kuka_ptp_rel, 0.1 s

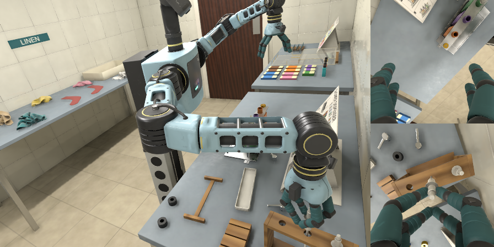R joints 94 79 -97 83 -89 87 -134, 457 -508 213, 1 0 -100, 74 -67 0, 7, tips 18 -12 130, 19 12 130, -19 6 128, -19 -6 128. L joints 121 61 -97 102 -71 107 -116, 438 286 402, 0 0 -100, -93 -36 0, 112, tips 19 66 131, 19 -67 131, -19 -66 131, -19 66 131. Torso joints 758. Base. Camera 365 -917 686, -30 84 -46, 95 25 -17

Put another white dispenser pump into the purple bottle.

R: PTP_REL {A1 1.74, A2 -0.48, A3 1.60, A4 -0.60, A5 -0.09, A6 3.33, A7 -0.09}
R: GRIP(0.0)
L: GRIP(111.4)
